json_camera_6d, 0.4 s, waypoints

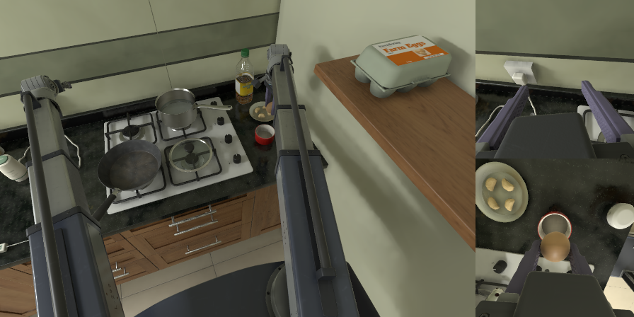R 134 -206 1012, 0 59 81, 40 74 -54, 41. L -678 -256 922, -43 -22 88, 86 -42 31, 80. Camera 866, 0 -59 -80
{"right": {"position": [0.134, -0.206, 1.012], "rotation": [0.916, -0.323, 0.237, 0.401, 0.740, -0.540], "gripper": 0.041}, "left": {"position": [-0.678, -0.256, 0.922], "rotation": [-0.295, -0.881, -0.369, 0.855, -0.416, 0.309], "gripper": 0.080}}

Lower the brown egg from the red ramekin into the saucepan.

{"right": {"position": [0.050, -0.226, 1.022], "rotation": [0.689, -0.643, 0.336, 0.724, 0.631, -0.278], "gripper": 0.038}, "left": {"position": [-0.678, -0.256, 0.922], "rotation": [-0.295, -0.881, -0.370, 0.855, -0.416, 0.309], "gripper": 0.080}}
